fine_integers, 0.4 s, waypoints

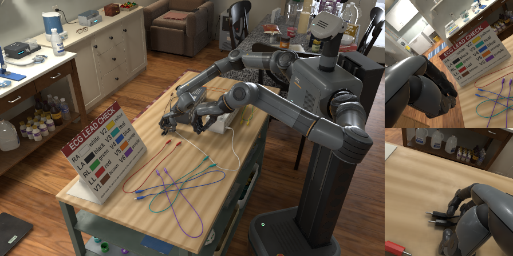R 645 -444 15, 19 26 -95, 59 -80 -10, 11, tips 17 27 108, 26 65 109, 6 44 75, -13 40 66. L 615 140 425, 16 -10 -98, -84 52 -19, 0, tips 16 -42 122, 24 -52 125, 6 -51 124, -13 -52 121. Base. Camera 905 1117 1129, -21 -80 -57, -97 25 0
64467,-44390,1524,-27801,-8952,-3854,1108,1722,2682,10772,2563,6515,10853,560,4364,7481,-1313,4044,6650,61537,14043,42542,-14800,26518,-2545,0,1619,-4166,12176,2395,-5233,12461,560,-5058,12439,-1297,-5152,12098,0,0,0

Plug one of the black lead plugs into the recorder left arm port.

64107,-44111,983,-27856,-8820,-3865,1068,1728,2673,10774,2545,6521,10848,560,4365,7491,-1323,4069,6654,61552,14042,42529,-14800,26519,-2545,0,1620,-4204,12140,2399,-4986,12393,560,-5077,12380,-1264,-5186,12107,6,0,5
